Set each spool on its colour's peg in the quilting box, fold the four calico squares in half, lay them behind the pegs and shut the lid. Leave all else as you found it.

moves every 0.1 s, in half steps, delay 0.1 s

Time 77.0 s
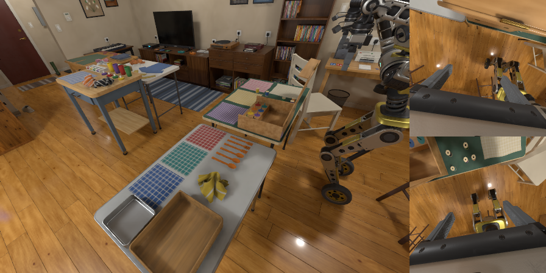C539 R704570543500600500558500582110e767529575 L654568452500600500558500582110e713536418

hold
R504496510504500504500
R512492524508500512500
R517486538512500518500
R521480548516500522500
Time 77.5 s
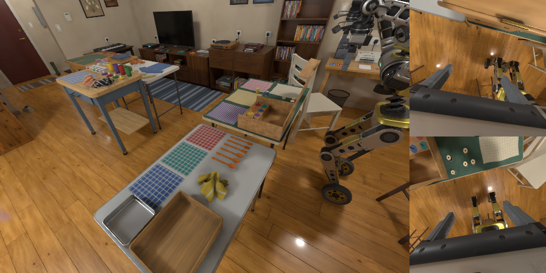C539 R705569546494600504558500582110e770528577 L654568452500600500558500582110e713536418

R525478556520500524500
R527476560520500528500e563502545
R527474562520500528500e557514557
R527474562520500528500e555518553
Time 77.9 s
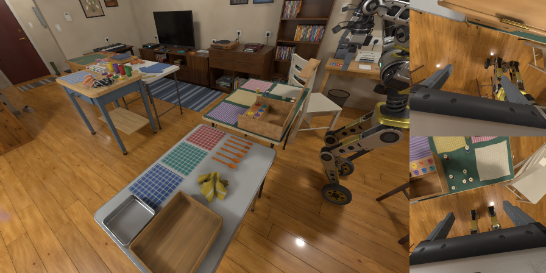C539 R711564558475595517558500582110e783527584 L654568452500600500558500582110e713536418

R527476560522500528500e553520549
R525476556520500526500e549524545
R523478550516500522500e537526543
R519482542514500518500e531522534
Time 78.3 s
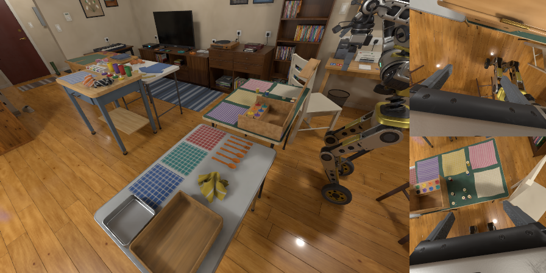C539 R716559570457585530557500582110e794531595 L654568452500600500558500582110e713536418

R512488526510500512500e524514518
R506494510506502506500e512506506
Re502500500
R500500500500500500500
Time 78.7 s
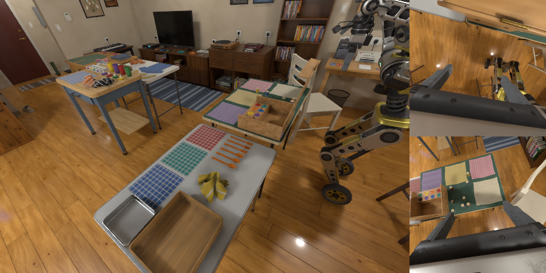C539 R719557575450579535558500582110e799534600 L654568452500600500558500582110e713536418

hold
hold
B500500502
B500500507
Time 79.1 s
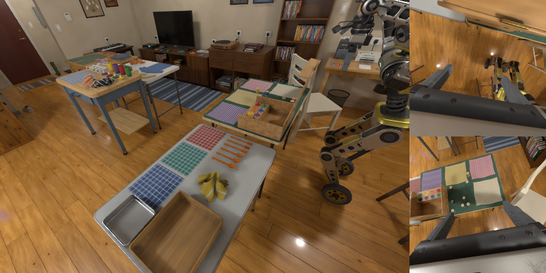C539 R719557575450579535558500582110e799534600 L654568452500600500558500582110e713536418

B500500514
B500500521
R498500500 L500500498 B500500528
B500500534
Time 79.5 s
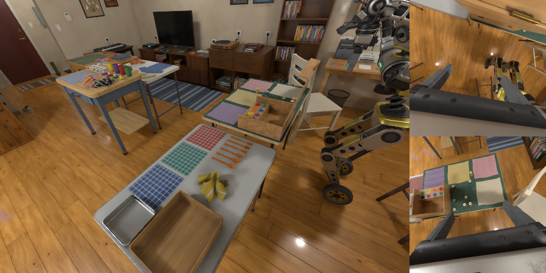C539 R715557572449580533554500584110e795534600 L656568446500600500554500584110e716536415

B500500541
R500500498 B500500547
B500500553
B500500558
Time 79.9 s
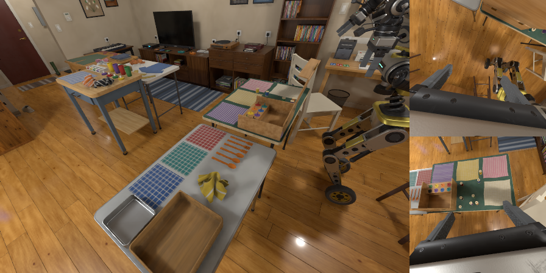C539 R706557564445580526543500590110e783534602 L664568431500600500543500590110e727536409

L502500498 B500500563
B500500568
B500500572
B500500576
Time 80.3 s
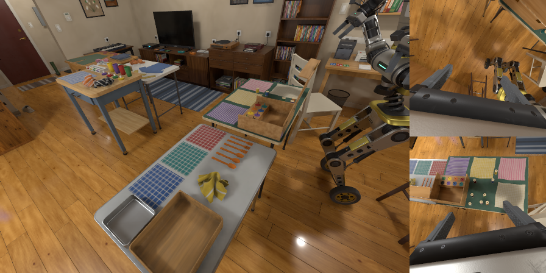C539 R697557551442580516527500596110e764534601 L677568413500600500527500596110e745536401

B500500579
B500500581
R500500498 B500500583
B500500585
